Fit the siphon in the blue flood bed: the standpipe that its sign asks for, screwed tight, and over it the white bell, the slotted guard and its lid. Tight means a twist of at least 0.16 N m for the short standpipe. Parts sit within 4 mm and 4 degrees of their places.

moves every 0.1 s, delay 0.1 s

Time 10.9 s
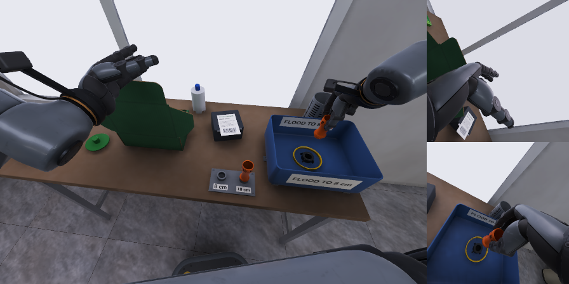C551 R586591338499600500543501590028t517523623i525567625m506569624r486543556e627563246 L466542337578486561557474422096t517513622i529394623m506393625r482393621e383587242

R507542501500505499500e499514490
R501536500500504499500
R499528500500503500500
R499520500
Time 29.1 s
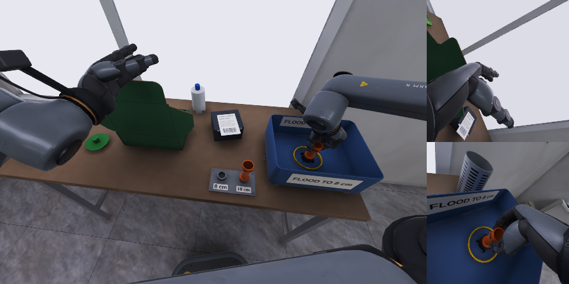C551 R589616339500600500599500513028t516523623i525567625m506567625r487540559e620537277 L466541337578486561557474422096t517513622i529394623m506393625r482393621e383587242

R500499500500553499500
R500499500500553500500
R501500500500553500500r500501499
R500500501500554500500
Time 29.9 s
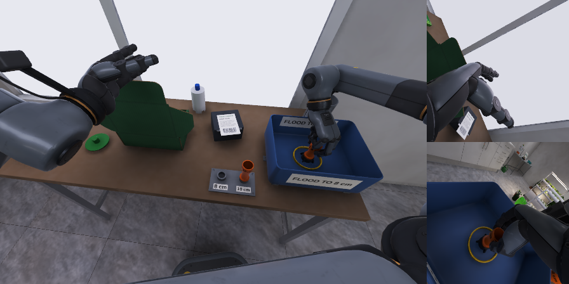C551 R589616338500600500508500400028t516523623i525567625m506567625r487542557e615549287 L466541337578486561557474422096t517513622i529394623m506393625r482393621e383587242

R501500501501554500500e510496482
R500500500501554500500
R500500500501554500500
R500500500501553500500
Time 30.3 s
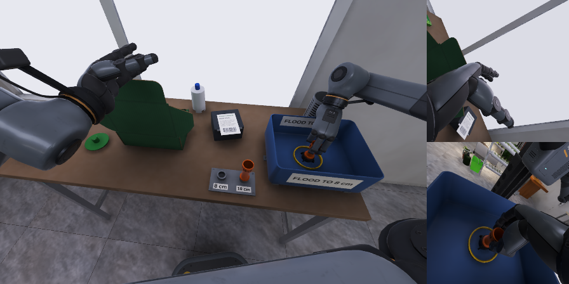C551 R589615338501600500433500426028t517523623i525567625m506567624r487542557e620545278 L466541337578486561557474422096t517513622i529394623m506393625r482393621e383587243

R500500500501553500500
R500501500501554500500
R500500500501554500500
R500500500501554500500
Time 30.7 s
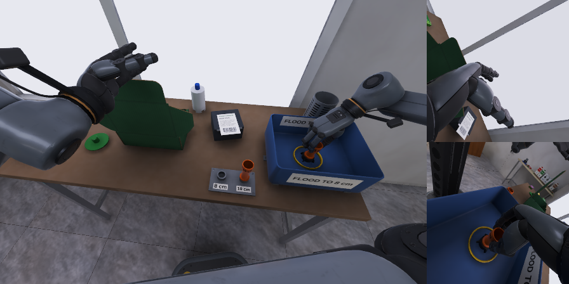C551 R588615339500600499400500497028t517523623i525567625m506567624r487542557e624534262 L466541337578486561557474422096t517513622i529394623m506393625r482393621e383587243

R500501500501554499500
R500500500501542499500
R500500499501521500500
hold
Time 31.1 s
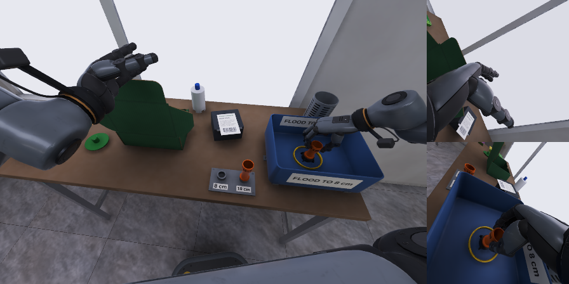C551 R589615339500600499420500560028t516523623i525567625m506567624r487542557e622523253 L466541337578486561557474422096t517513622i529394623m506393625r482393621e383587243

hold
hold
hold
Rt503513497i499493498m500494498r500501499
R500499500t501504499i500498499m500498499r500501500
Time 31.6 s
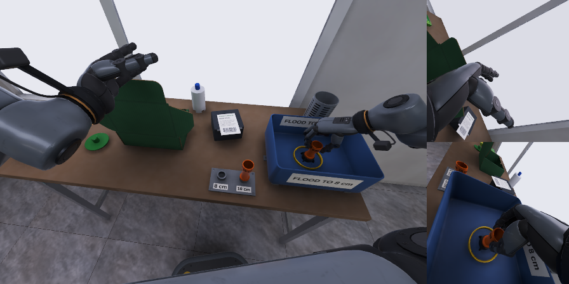C551 R589615339500600500421500561029t516522623i525568625m506568624r486543557e622523252 L466541337578486561557474422096t517513622i529394623m506393625r482393621e383587243

Rt500499500i500501500m500501500r500499500
R500498500500496499500t500499500i500501500m500501500r500499501
R500499500500477500500t500499500i500502500m500502500
R501501500500457500500t500498500i500502500m500502500
R501502500500448500500t500494500i501507500m500507500r500500501
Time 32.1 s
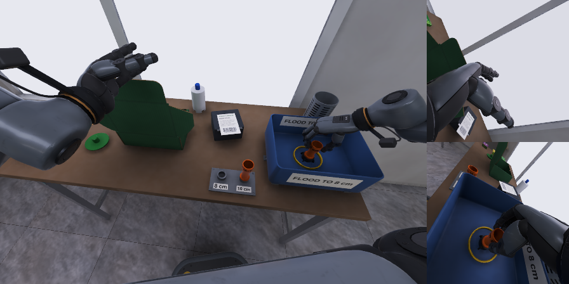C551 R589615339500600500405500531033t517520623i526570625m506570625r487542558e624529258 L466541337578486561557474422096t517513622i529394623m506393625r482393621e383587243

R501501501500447500500t500492500i501509500m500509500r500499505e501534535
R501500501500447500500t500496500m500507500r500499505
R500499500499446500500i500503500m500503500r500499506
R500500500499446500500t500501500r500499505
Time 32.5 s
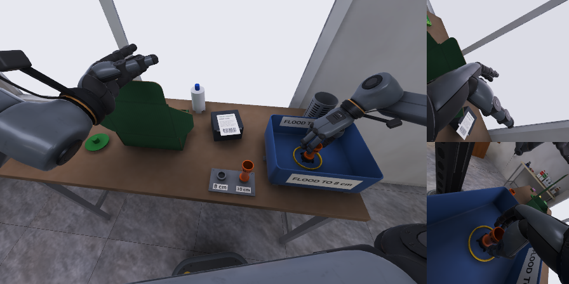C551 R589616339500600501412500453047t516514623i526578625m506578625r487541563e622543273 L466541337578486561557474422096t517513622i529394623m506393625r482393621e383587242

R500500501500447500500
R500499501500447499500r500500502
R500499501500446499500
R500499501500446499500
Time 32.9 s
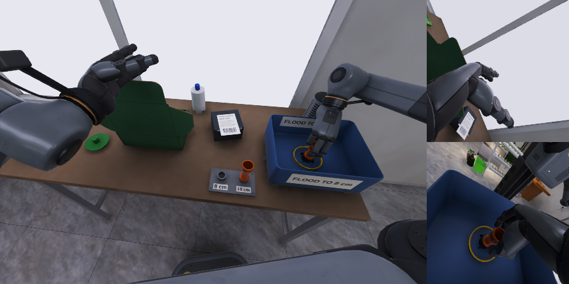C551 R589616339499600501473500404047t517515623i526578625m506578625r487540566e617549284 L466541337578486561557474422096t517513622i529394623m506393625r482393621e383587242

R500499501499446499500e491493513
R500499501499446499500
R499500500500446500500
R499500500500447500500
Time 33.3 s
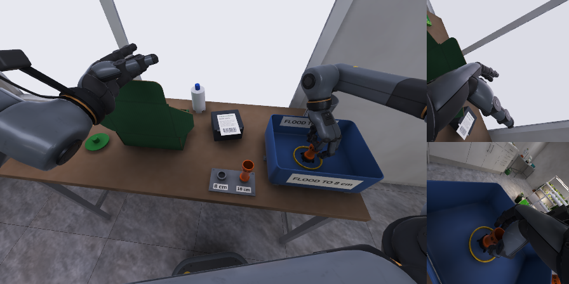C551 R589616339499600500551500414047t517515623i526578625m506578625r487540567e615545288 L466541337578486561557474422096t517513622i529394623m506393625r482393621e383587242

R500499500500447500500
R500500500500447500500
R499500500500447500500
R499500499500447500500
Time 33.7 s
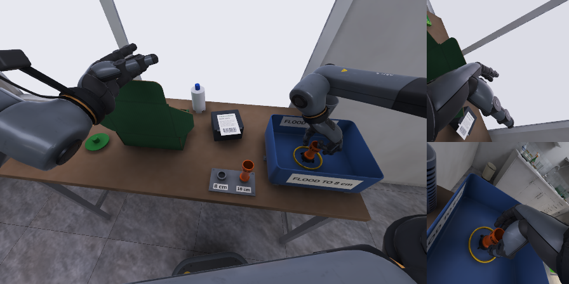C551 R589616339500600500598500478047t517515623i526578625m506578625r487540567e618540281 L466541337578486561557474422096t517513622i529394623m506393625r482393621e383587242

R499500499499447501500
R499500499499447501500
R499499499500447501500
R499500499500448501500
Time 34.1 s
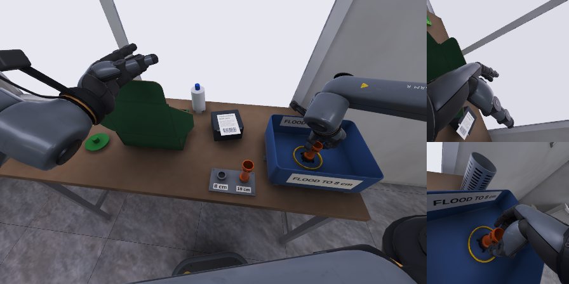C551 R588616339500600500583500556047t517515623i526578625m506578625r487540567e622530265 L466541337578486561557474422096t517513622i529394623m506393625r482393621e383587242

R500500499500451501500
R500499499500469501500
hold
hold
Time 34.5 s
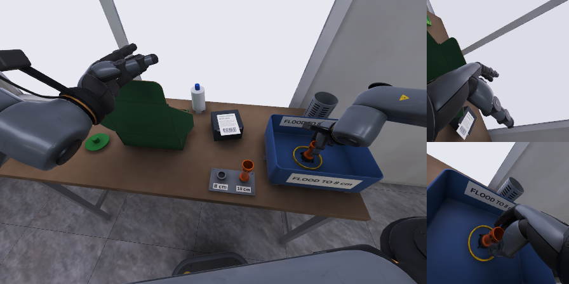C551 R588615339500600500548500588047t517515623i526578625m506578625r487540567e622524254 L466541337578486561557474422096t517513622i529394623m506393625r482393621e383587243

R501501501
hold
R501500500501500500500
Rt500505500i499495500m500495500
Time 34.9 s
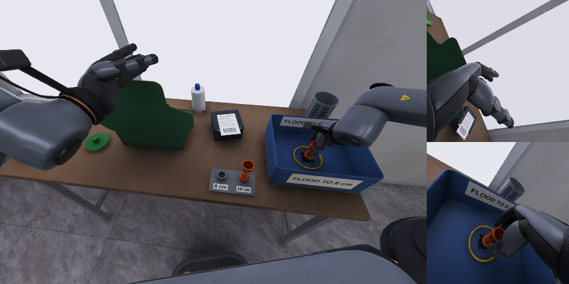C551 R589616339500600500548500588047t517515623i526578625m506578625r487540567e622524253 L466541337578486561557474422096t517513622i529394623m506393625r482393621e383587242

R500500500
Ri499494500m500495500
Rt500504500i499494500m500495500
Ri499494500m500495500
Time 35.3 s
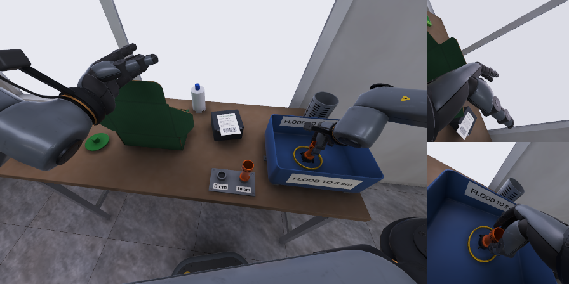C551 R589616339500600500548500588035t517520623i526571625m506572625r487540567e622524253 L466541337578486561557474422096t517513622i529394623m506393625r482393621e383587242

Rt500503500i499494500m500495500
Rt500504500i500498499m500495500
Rt501500500i500497499m500499500
Rt501506499i500495499m500497499r500500499
Rt501513497i499491498m500495497r500500497
Rt501515497i499491498m500494497
Rt501515497i499490498m500493498r500500497
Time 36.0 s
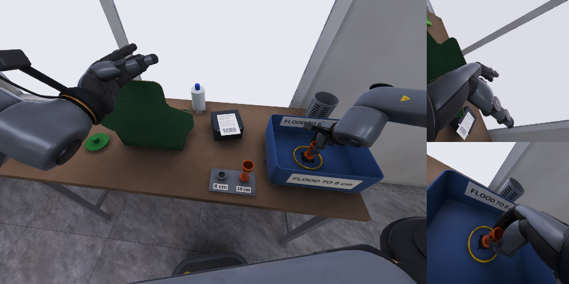C551 R589616339500600500548500588029t517522623i525568625m506568624r487540564e622524253 L466541337578486561557474422096t517513622i529394623m506393625r482393621e383587242

R500500499499512500500r500500497
R500500500499534500500r500500497
R500500501500549500500t501515497i499489497m500492497r500500497
R501500500500553499500t502516496i499489497r500500497e495523546
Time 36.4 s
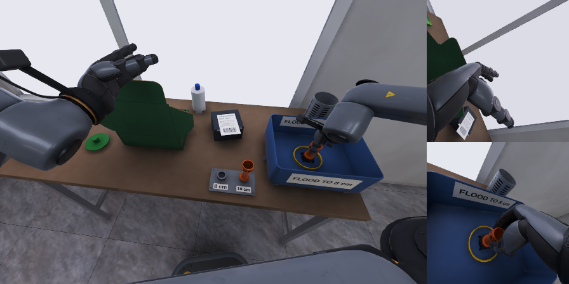C551 R589616339499600500580501560028t516523623i525567625m506568625r487540561e623530263 L466541337578486561557474422096t517513622i529394623m506393625r482393621e383587242

R501500500500554499500
R500500500500554499500r500501498
R500499500500554499500
R500499500500553499500
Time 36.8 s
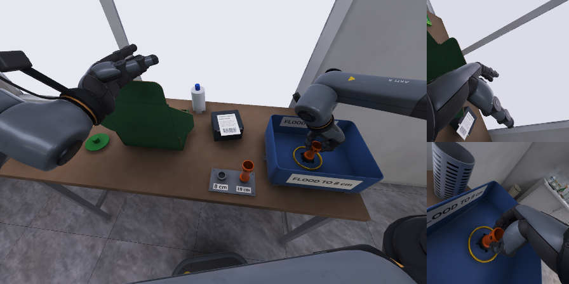C551 R589616339499600500598501482028t516522623i525567625m506567624r487541558e618540280 L466541337578486561557474422096t517513622i529394623m506393625r482393621e383587242

R500500500500553499500r500501499
R500499500500553500500e491512516
R500499500500553500500
R500500501500553499500
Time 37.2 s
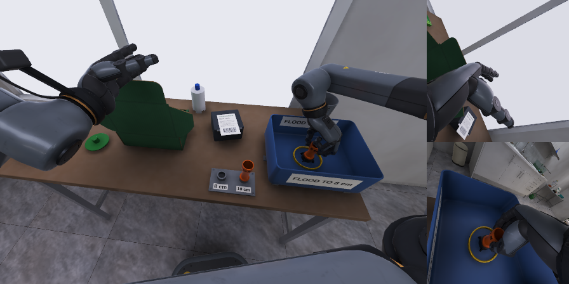C551 R589616339500600500547500412028t515523623i525567625m506568624r487542557e614545288 L466541337578486561557474422096t517513622i529394623m506393625r482393621e383587242

R500500501500554500500
R500500500501554500500
R500500500501553500500
R500500501501553500500
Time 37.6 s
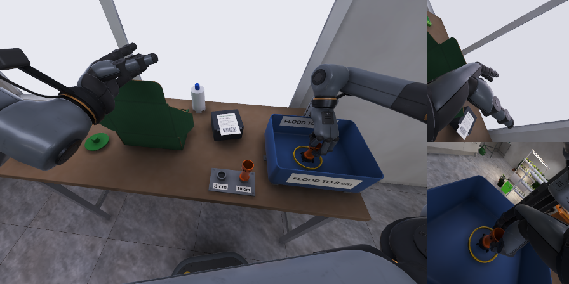C551 R589616338500600500478500403028t516523623i525567625m506568624r487542557e616549286 L466541337578486561557474422096t517513622i529394623m506393625r482393621e383587243

R500500501501553500500
R500500500501554500500
R500500500501554500500
R500501501501554500500
